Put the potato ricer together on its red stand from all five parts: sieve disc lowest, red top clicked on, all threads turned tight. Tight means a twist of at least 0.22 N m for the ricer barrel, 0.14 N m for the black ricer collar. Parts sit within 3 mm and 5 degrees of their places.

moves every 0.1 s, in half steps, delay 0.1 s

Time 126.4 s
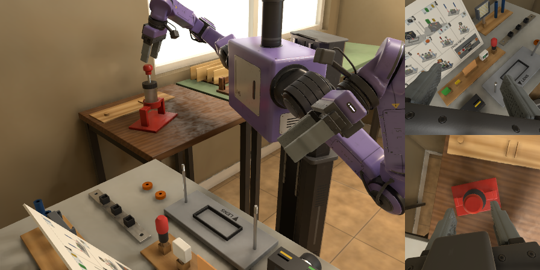C526 R446576575466593516542500591056e499563634 L534573379421560487509532594094e605617407

R513448493
R510464495
R506482498
R502492500
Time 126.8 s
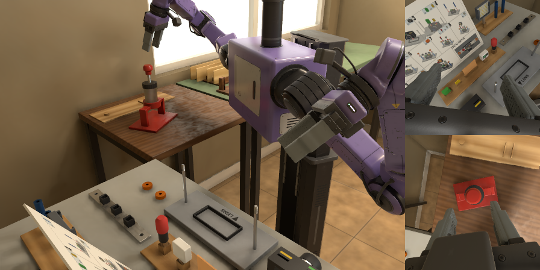C526 R449567573466593516542500591056e499555632 L535573379421560487509532594094e605617407

hold
hold
hold
hold
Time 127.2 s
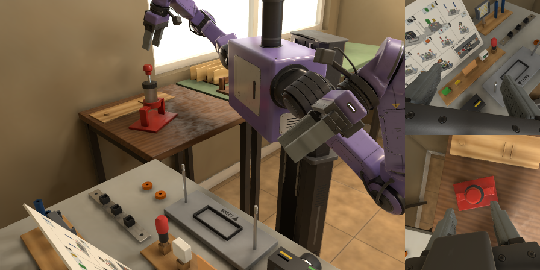C526 R449566573466593516542500591056e499555632 L535573379421560487509532594094e605617407

hold
hold
hold
hold
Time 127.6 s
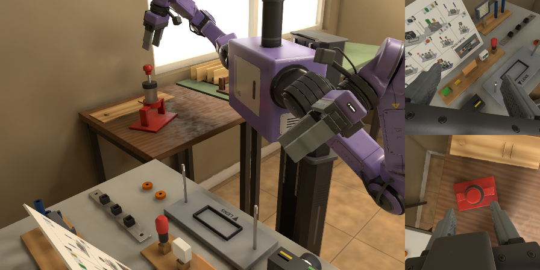C526 R449566573466593516542500591056e499555632 L535573379421560487509532594094e605617407

done
